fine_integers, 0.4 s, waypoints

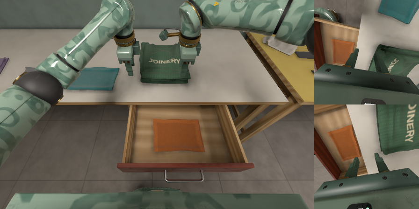R 577 -103 988, 8 0 -100, 100 -1 8, 46. L 580 108 989, 8 0 -100, 100 1 8, 46. Base. Head 0 55. Camera 141 0 1353, 57 0 -82, 0 -100 0
57668,-10291,98825,21908,21737,896,4610,57976,10837,98896,21725,21930,897,4624,0,0,0,23,9612

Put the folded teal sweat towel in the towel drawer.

57650,-10201,98759,21905,21738,880,4610,57972,10891,98814,21724,21929,882,4624,174,10724,5,24,9611
